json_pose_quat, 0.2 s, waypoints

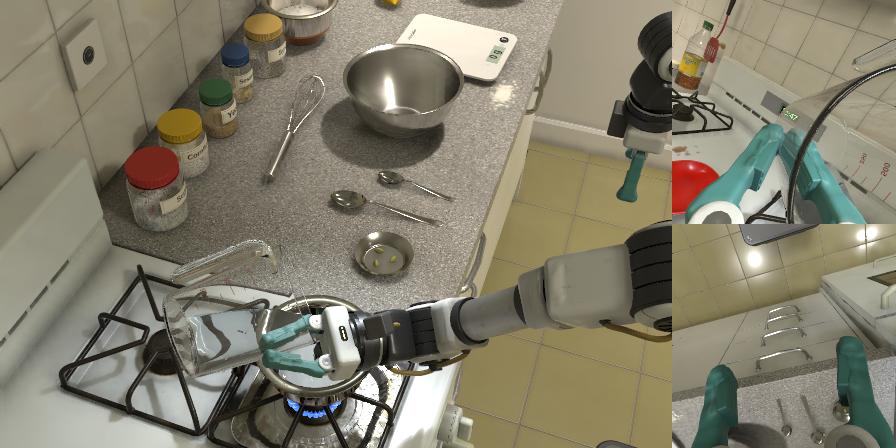R 339 -33 206, 0 0 -100, 0 100 0, 72. L 672 386 192, 78 59 22, 56 -80 21, 2. Camera 405 854 939, 26 -65 -72, -93 -36 -1
{"right": {"position": [0.339, -0.033, 0.206], "rotation": [0.000, -0.001, -1.000, 0.002], "gripper": 0.072}, "left": {"position": [0.672, 0.386, 0.192], "rotation": [0.169, -0.567, -0.263, -0.762], "gripper": 0.002}}

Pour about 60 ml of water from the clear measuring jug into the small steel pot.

{"right": {"rotation": [0.000, -0.001, -1.000, 0.001]}, "left": {"rotation": [0.168, -0.565, -0.264, -0.764], "gripper": 0.000}}
